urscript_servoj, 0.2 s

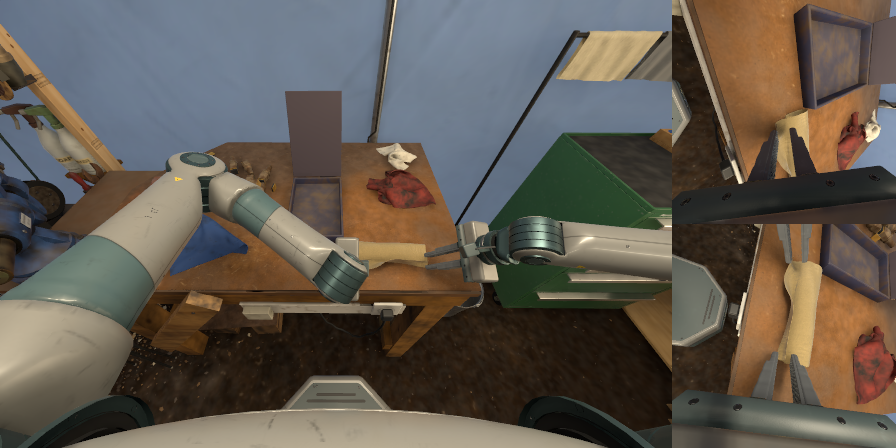R joints 81 73 -106 139 -127 50 -17, 463 -263 84, 36 34 -87, 93 -1 38, 22. L joints 78 9 -108 134 -146 99 34, 461 -47 85, 58 -14 -80, 81 0 59, 22. Torso joints 773. Base. Head 0 50. Camera 132 -2 641, 64 0 -77, 0 -100 0
servoj([1.4144, 1.2723, -1.8524, 2.4261, -2.2207, 0.8794, -0.2931]) # right
rq_move(211) # right
servoj([1.3693, 0.1536, -1.8856, 2.3314, -2.5453, 1.7280, 0.5968]) # left
rq_move(212) # left
set_torso([0.773])
set_base([0.000, 0.000, 0.0000])
set_head([0.0013, 0.8734])

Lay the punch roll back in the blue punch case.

servoj([1.5133, 1.2817, -1.8728, 2.4037, -1.9838, 0.9213, -0.3973]) # right
servoj([1.4134, 0.1268, -1.8987, 2.3779, -2.5022, 1.7530, 0.6643]) # left
set_base([0.000, 0.000, 0.0004])
set_head([0.0040, 0.8728])
